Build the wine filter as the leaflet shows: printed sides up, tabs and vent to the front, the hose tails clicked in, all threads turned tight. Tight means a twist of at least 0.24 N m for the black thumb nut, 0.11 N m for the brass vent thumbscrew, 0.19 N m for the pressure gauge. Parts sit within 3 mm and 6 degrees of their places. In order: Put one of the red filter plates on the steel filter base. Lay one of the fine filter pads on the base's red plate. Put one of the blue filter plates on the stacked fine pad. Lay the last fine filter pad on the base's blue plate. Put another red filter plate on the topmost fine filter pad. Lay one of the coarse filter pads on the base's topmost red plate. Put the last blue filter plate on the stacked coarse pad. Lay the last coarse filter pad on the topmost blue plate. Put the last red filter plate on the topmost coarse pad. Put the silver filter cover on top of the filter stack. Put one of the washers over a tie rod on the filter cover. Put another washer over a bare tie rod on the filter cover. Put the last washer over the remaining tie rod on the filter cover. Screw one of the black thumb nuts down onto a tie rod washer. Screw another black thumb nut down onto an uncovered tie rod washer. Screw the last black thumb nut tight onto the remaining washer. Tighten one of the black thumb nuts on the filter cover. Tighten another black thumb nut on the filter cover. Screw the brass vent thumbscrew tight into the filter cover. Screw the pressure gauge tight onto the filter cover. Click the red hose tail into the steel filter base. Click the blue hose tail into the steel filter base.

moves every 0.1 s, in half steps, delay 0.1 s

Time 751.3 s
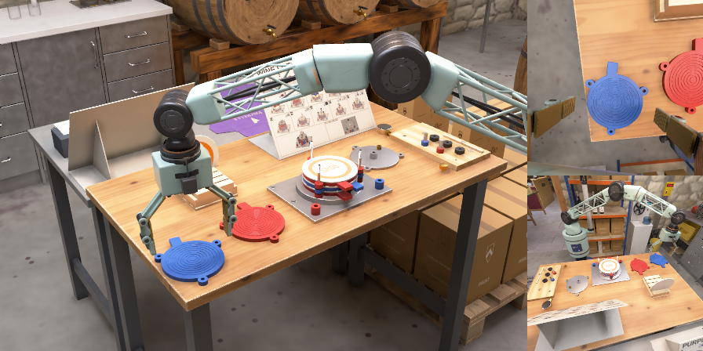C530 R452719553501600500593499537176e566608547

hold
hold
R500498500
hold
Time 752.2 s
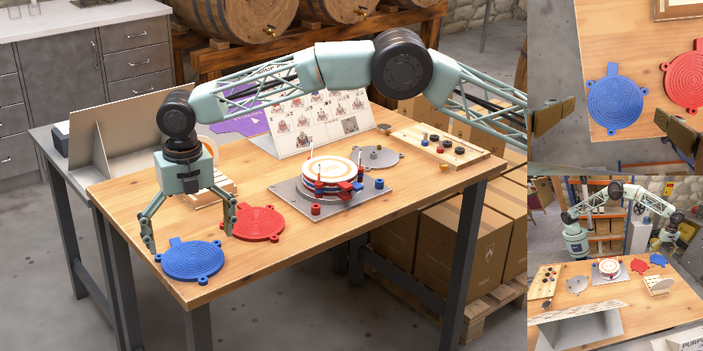C530 R452720554500600500593500537176e566607547

R502552499
R500530500
hold
hold
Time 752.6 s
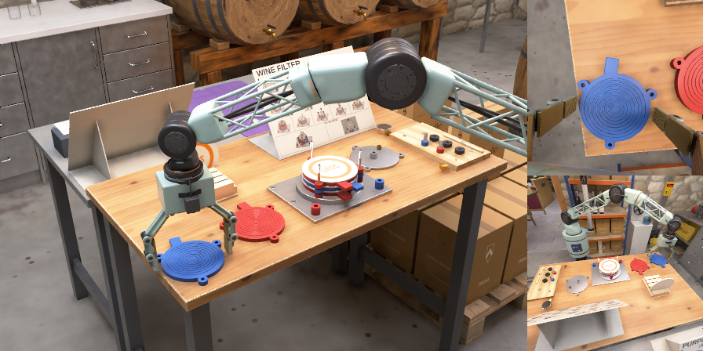C530 R452732553501600500593499537172e564612547

R500500500500500500468
hold
hold
hold
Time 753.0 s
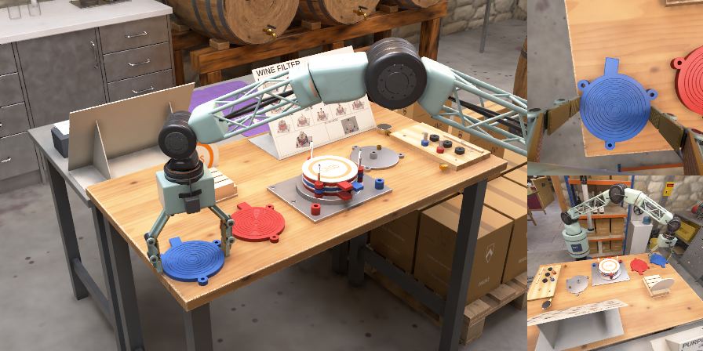C530 R452732554500600500593500537155e564611547

hold
hold
R506472506500502500500
R515446514500510500500
R538436534500534500500
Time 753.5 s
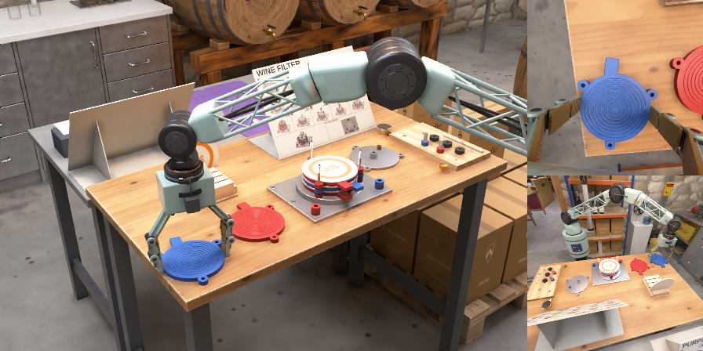C530 R452730554501600500593499537155e565610547

R559452554500556500500
R570456566499564498500
R574454568499566498500
R575458567500568496500
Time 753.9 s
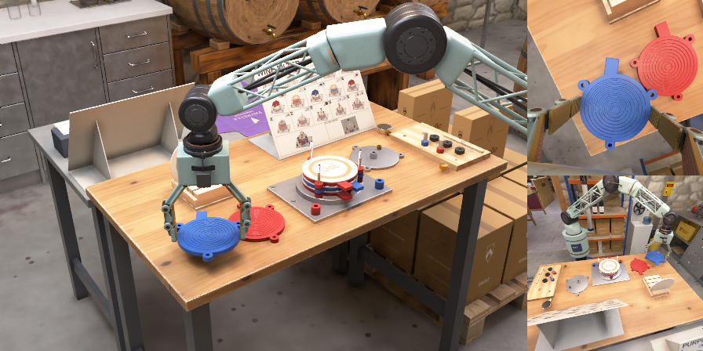C530 R463718564498600500600502500155e575593553

R575458567500566496500
R574458568500566496500
R575456570500566496500
R575458570500568496500
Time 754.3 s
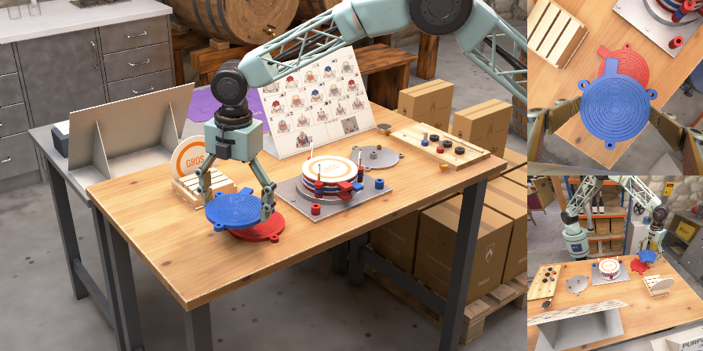C530 R480710580498600500586502449155e588576561

R575458570500568496500
R572460569501566495500
R574460568501566495500
R575468570500568496500
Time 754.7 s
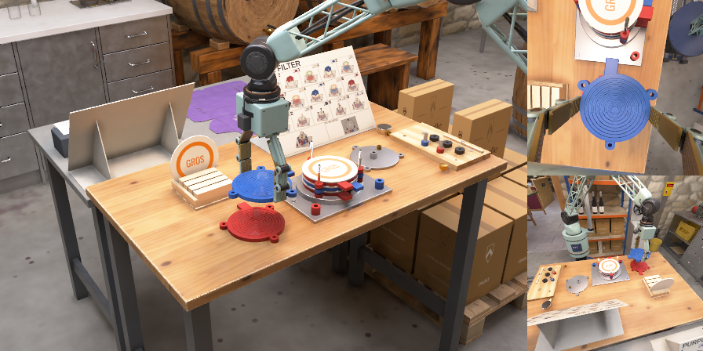C530 R497701595498600499548500412155e601564568

R576476572500568496500
R577488574500568496500
R578494573502570496500
R579498574502572496500
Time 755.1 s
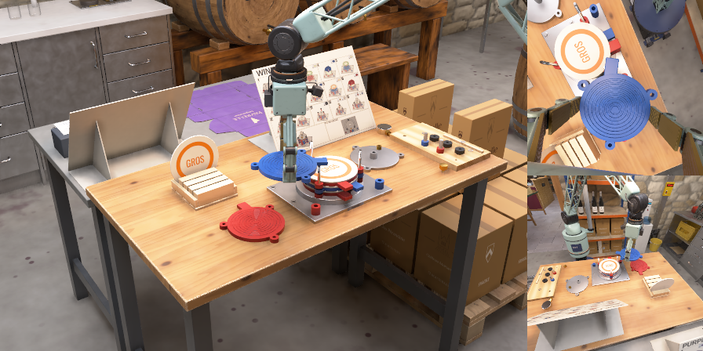C530 R514696610499600499496499400155e613555575

R579496574501572497500
R577498574500570496500
R575498570500568496500
R565500562502558496500
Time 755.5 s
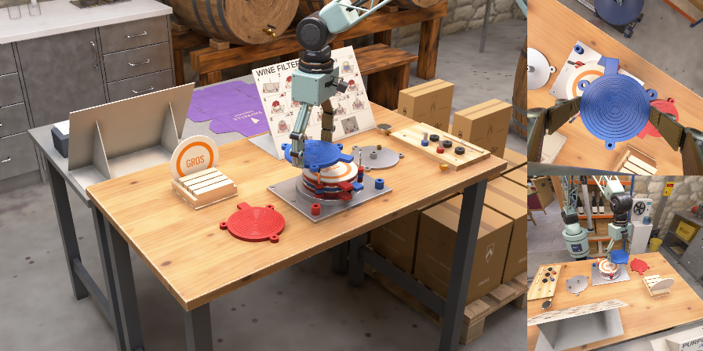C530 R532695627499600499443499418155e623550582

R553500548502544496500
R527498526502526496500
R507498508
hold
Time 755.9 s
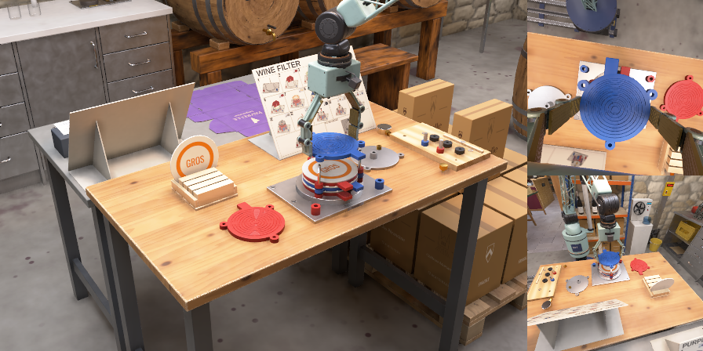C530 R543695637499600499418499443155e630548587

hold
R500498500
hold
hold
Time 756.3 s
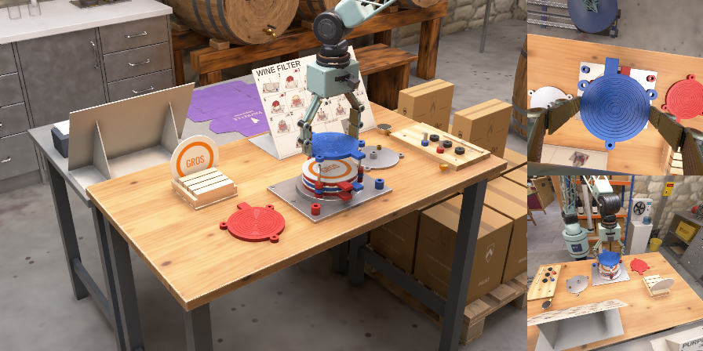C530 R543695637501600500418501443155e629548587

hold
R500512500
R500524500
R500526500
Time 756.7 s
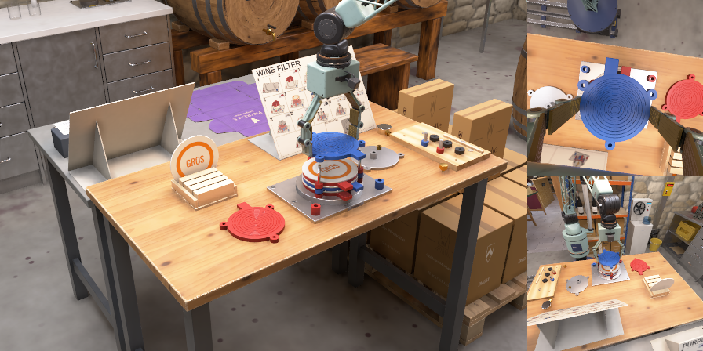C530 R543696637500600500418500443155e628548587

R500522500
R500530500
R500542500
R500542500
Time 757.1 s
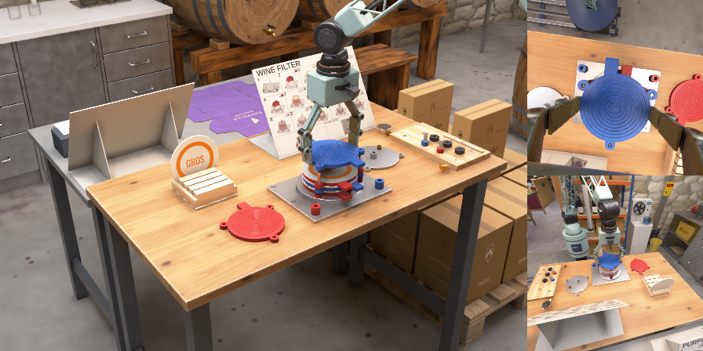C530 R543703637500600500418500443155e626550588

R500536500
R502526499
R500520500
hold
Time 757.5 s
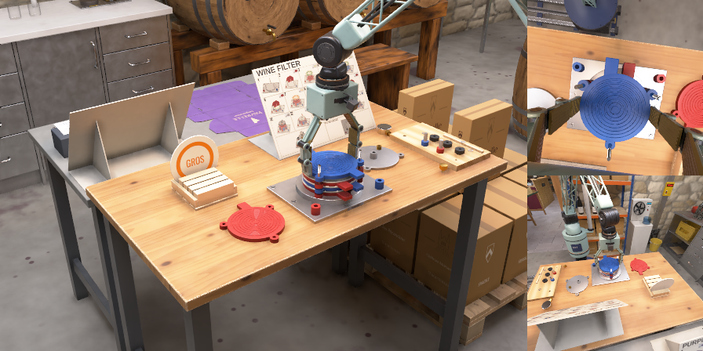C530 R543711637501600500418501443155e623554590

hold
R500502500
R500502500500500500500
hold
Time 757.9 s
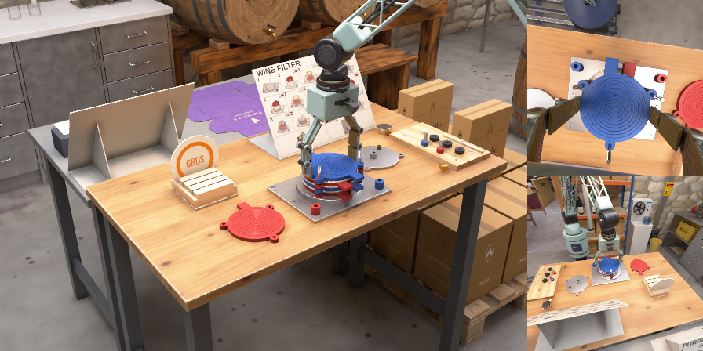C530 R543712637500600500418500443155e622554591

hold
R500504500500500500521
hold
hold
hold
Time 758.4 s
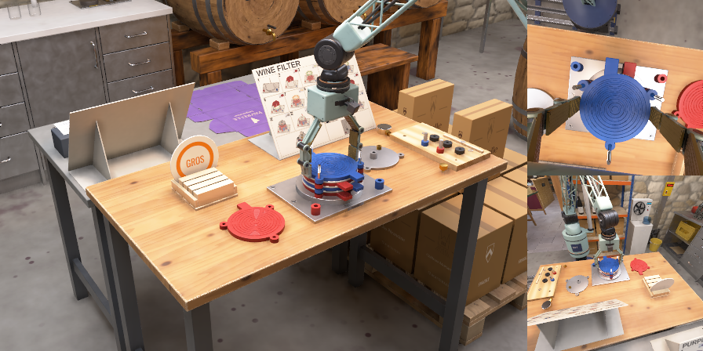C530 R543713637500600500418500443165e622554591

R500498500
hold
hold
R500464500
R500430500
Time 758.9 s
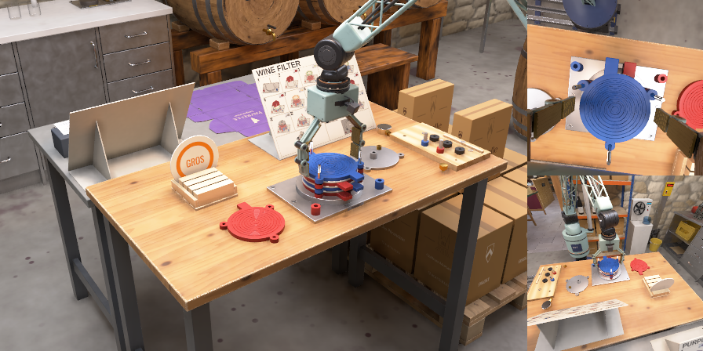C530 R543713637500600500418500443176e622554591

R493418500
R477436500504500502500
R453460499514500508500
R428478500524500514500
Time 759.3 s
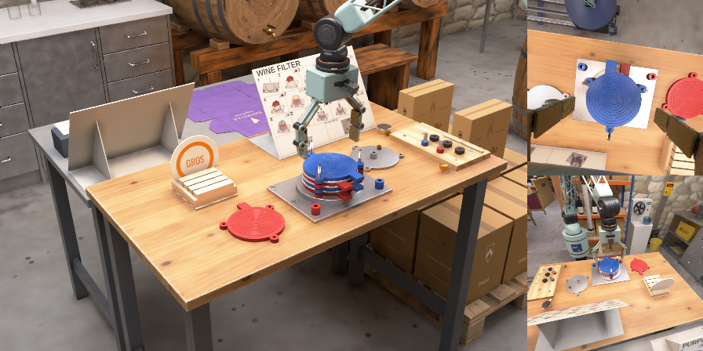C530 R539696637497600503418499443176e628548585

R407496498529500518500
R395500498532500521500
R391498498534500524500
R392498497535498526500
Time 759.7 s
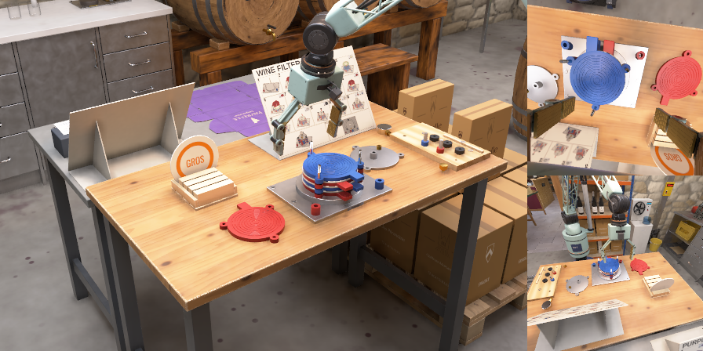C530 R522695637487597520417501444176e623549579

R406500496532498523500
R416502495526498522500
R429506497522498518500
R439510498518498515500
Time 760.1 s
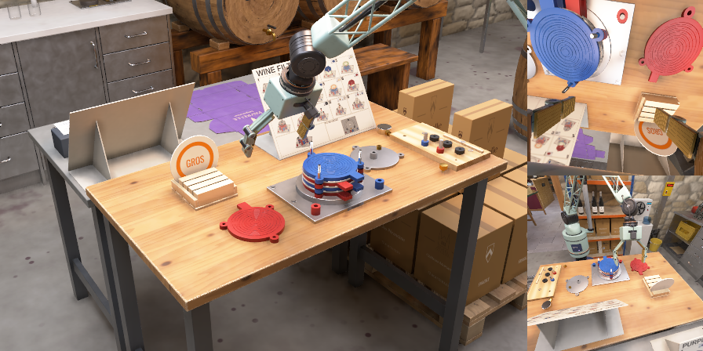C530 R501695637474588540417501444176e615553572

R440516500519500517500
R437514499522500518500
R434516497524498518500
R428518500526498517500
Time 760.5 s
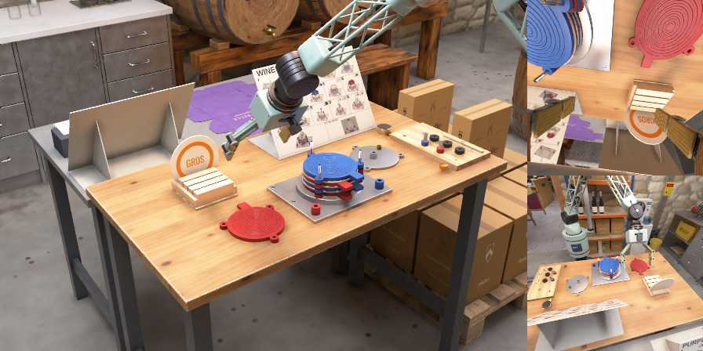C530 R488697637466579551417500444176e607559568

R423520498527498519500
R415522496528500521500
R406522496529500523500
R403522496532498523500
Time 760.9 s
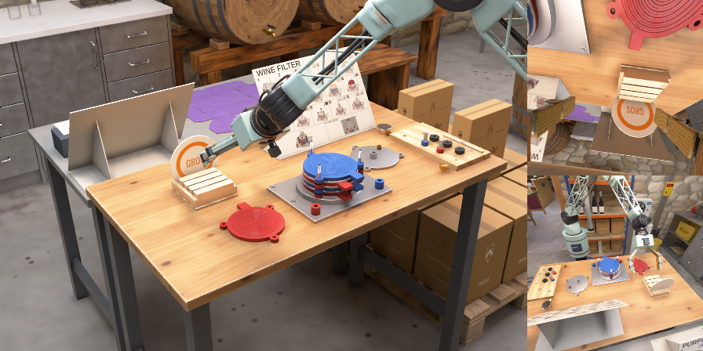C530 R469702637457563565417501444176e590574563

R415522496528498521500
R437516495523498517500
R468508497515496510500
R490502499507496508500
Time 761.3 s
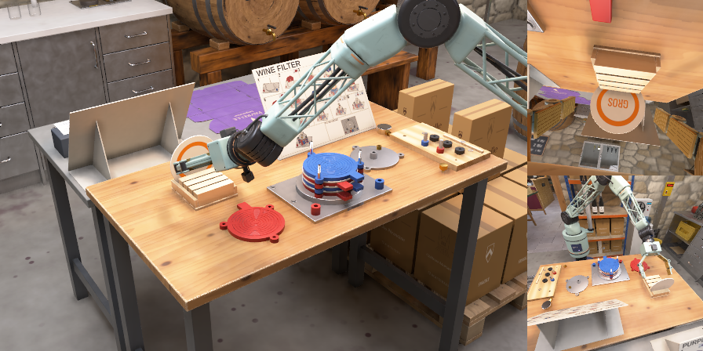C530 R453706636452548574417501445176e580586560

hold
hold
hold
hold
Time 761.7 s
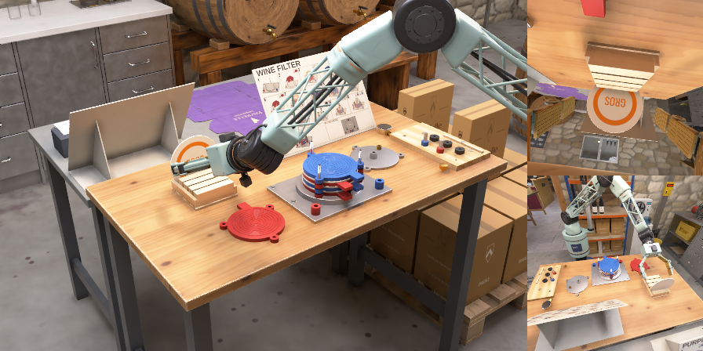C530 R452706636449544574417500444176e579587560

hold
R485514522
R469528543
R464534550
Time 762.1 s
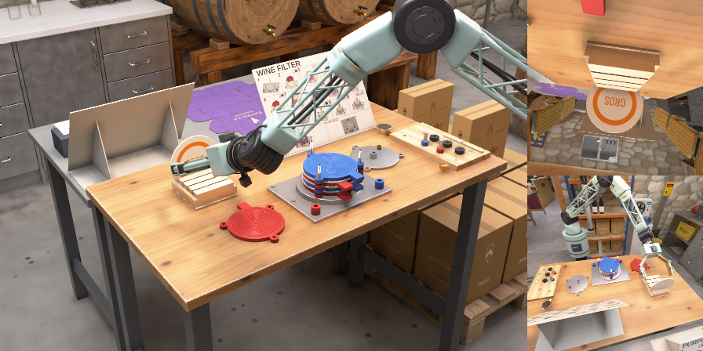C530 R451707638449544574418500443176e578589561

R470522540
R482512524501496502500
hold
R501496497
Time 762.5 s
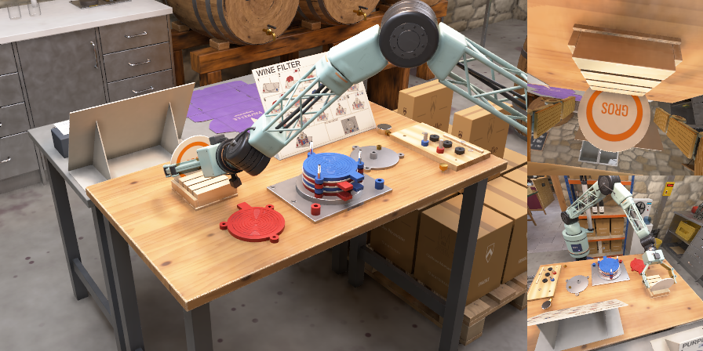C530 R445713647449544574418500443176e574597567

R500500500500500500477
hold
hold
hold
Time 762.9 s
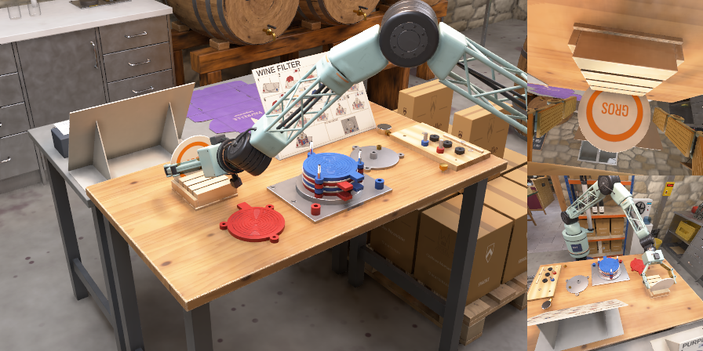C530 R445713647449544574418500443166e574597567

hold
hold
R500500500500500500494
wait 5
R500466500
R500432500
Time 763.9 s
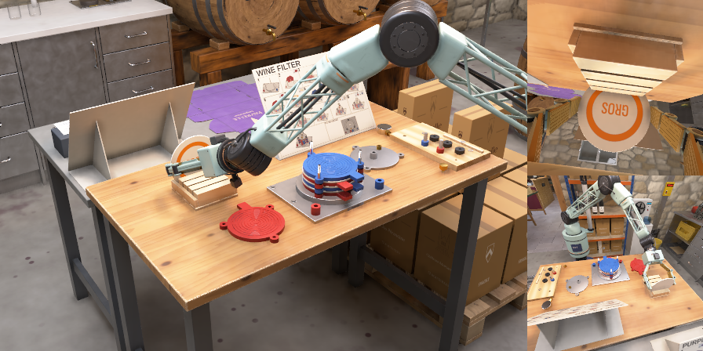C530 R445712647449544574418500443157e574597567

R508418498
R518432499495500496500
R540454498487500489500
R558470497476500482500
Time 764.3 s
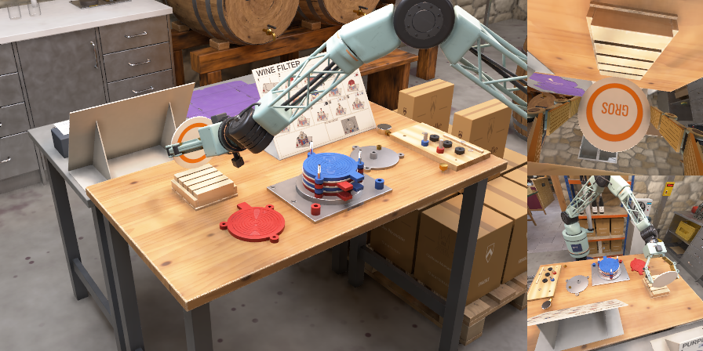C530 R448696647449546573418500443157e581587566

R564484496470500480500
R564488496470500480500
R562492495472502479500
R562492495473502481500
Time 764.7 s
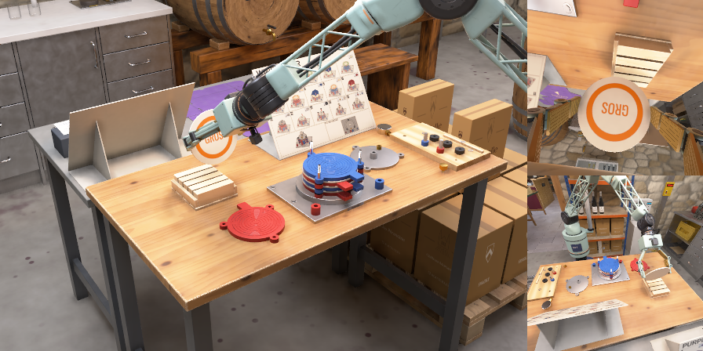C530 R462692645456565562418500442157e592573568

R562492495473502481500
R563492497473500481500
R564494496472500479500
R570492494471502477500
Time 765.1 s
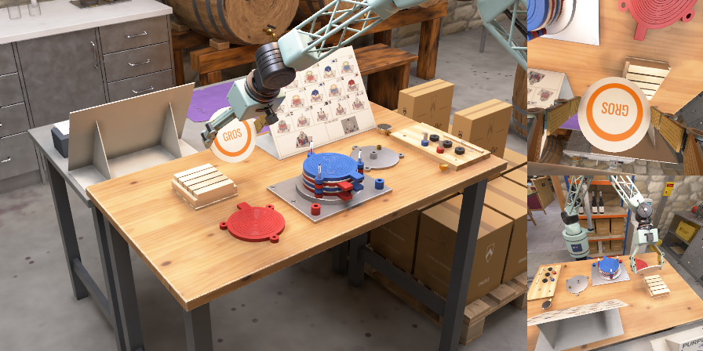C530 R475690644465579550418500443157e601564571

R576490491468502477500
R581490493465500474500
R587488494460500470500
R590492492457500469500
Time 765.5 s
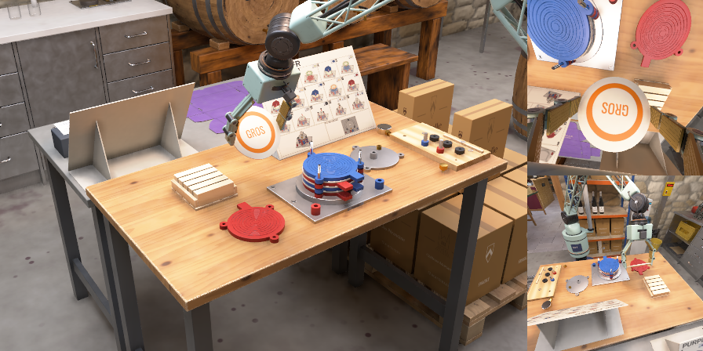C530 R492688642478593531418500443157e609559577

R589494491462500473500
R586502490465500474500
R587510492465500474500
R593518493463502471500
